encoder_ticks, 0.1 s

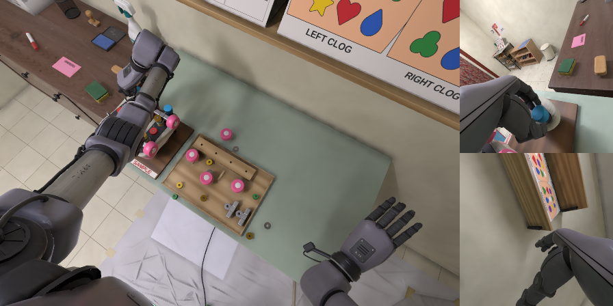R joints -26 0 136 123 21 -151, 444 -255 299, 75 -49 -44, 58 16 80, 96, tips 15 -12 123, 26 105 124, 5 106 125, -16 106 122, -40 102 103. L joints 38 26 45 -13 -103 116, 461 608 163, 0 0 -100, 73 -68 0, 35, tips 14 -22 124, 23 -72 126, 5 -72 125, -11 -40 66, -27 -38 59. Torso joints 602. Base. Head 33 69. Camera 207 30 869, 30 20 -93, 54 -84 0
1747,2052,3595,3452,2286,330,96,15,-12,123,26,105,124,5,106,125,-16,106,122,-40,102,103,2477,2339,2558,1905,871,3369,35,14,-22,124,23,-72,126,5,-72,125,-11,-40,66,-27,-38,59,602,0,0,2048,2423,2831

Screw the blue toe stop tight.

1747,2052,3595,3452,2286,330,96,15,-12,123,26,105,124,5,106,125,-16,106,122,-40,102,103,2475,2339,2561,1906,870,3369,34,15,-23,124,23,-70,125,5,-71,125,-11,-40,66,-27,-38,59,602,0,0,2048,2421,2830
